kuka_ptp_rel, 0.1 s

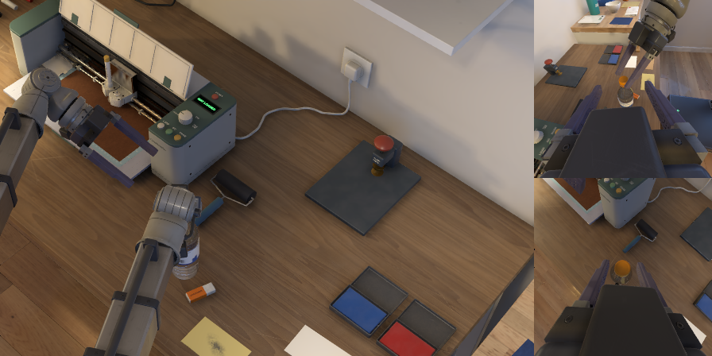R joints -29 87 87 9 -54 -15, 663 200 226, 46 40 -80, 65 -76 0, 51. L joints 31 98 125 60 -104 -98, 638 290 300, 23 -85 -48, -97 -26 0, 80. Torso joints 676. Camera -88 -584 1643, 50 39 -77, 65 -76 5

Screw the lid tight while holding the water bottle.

R: PTP_REL {A1 1.21, A2 -2.2, A3 -2.2, A4 4.42, A5 0.89, A6 -6.00}
